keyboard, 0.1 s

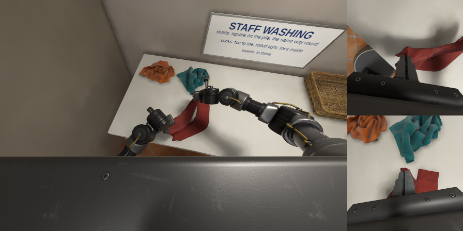R 147 682 503, -16 76 63, 97 0 24, 3. L -42 683 280, 8 96 27, 88 -20 43, 3. Base. Head 0 63. Camera 817, 0 89 45, 100 0 0

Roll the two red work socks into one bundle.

R> d18 r1 s5 x3 L> d19 r1 s6 l1 z2
